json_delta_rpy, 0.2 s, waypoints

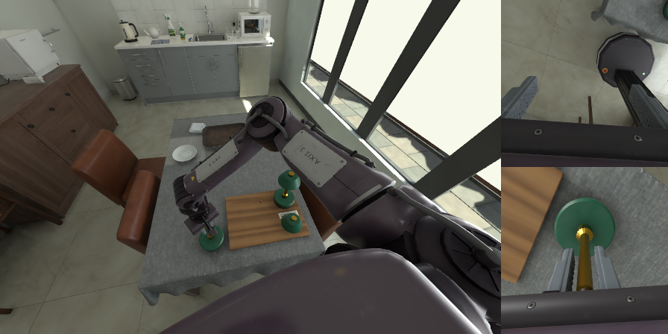R 434 12 137, 0 0 -100, -32 95 0, 24. L 292 416 578, 0 0 -100, 0 -100 0, 110. Base. Head -26 49. Camera 126 -32 808, 59 -29 -75, -43 -90 0

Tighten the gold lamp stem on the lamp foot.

{"right": {"position": {"x": -0.3, "y": 0.1, "z": 0.1}, "rotation": {"roll": 0.0, "pitch": 0.0, "yaw": -0.1}, "grip": 0.00}, "left": {"position": {"x": -0.2, "y": 0.3, "z": -0.1}, "rotation": {"roll": 0.0, "pitch": -0.1, "yaw": 0.0}}, "base": {"forward": -0.1, "left": 0.0, "turn_left": 0.0}}
